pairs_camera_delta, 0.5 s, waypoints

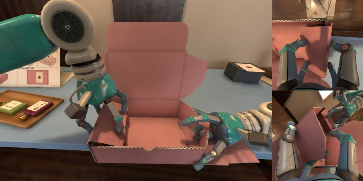R 132 113 313, -97 19 14, -3 -67 74, 126, tips 0 -78 121, 48 0 123, 0 96 109, 18 0 82. L -71 74 303, 15 84 52, -72 46 -53, 79, tips 0 46 123, 47 0 123, 0 -47 123, -47 0 123. Base. Head 2 31. Camera 1127, 0 -85 -52

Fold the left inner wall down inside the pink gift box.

R: position x=-1 y=+7 z=+2 rotation rx=+0.4 ry=+0.1 rz=+0.6 thumb thumb_x=+0 thumb_y=+8 thumb_z=+4 index index_x=+0 index_y=+0 index_z=+0 middle middle_x=+0 middle_y=+0 middle_z=+0 ring ring_x=-7 ring_y=+0 ring_z=+7 | L: position x=+1 y=+3 z=+3 rotation rx=+0.0 ry=-0.8 rz=+1.3 grip=+1 thumb thumb_x=+0 thumb_y=+0 thumb_z=+0 index index_x=+0 index_y=+0 index_z=-1 middle middle_x=+0 middle_y=+0 middle_z=+0 ring ring_x=+0 ring_y=+0 ring_z=+0 | base forward=+0 left=+0 turn_left=+0.0 | head pan=+0.1 tilt=-0.1
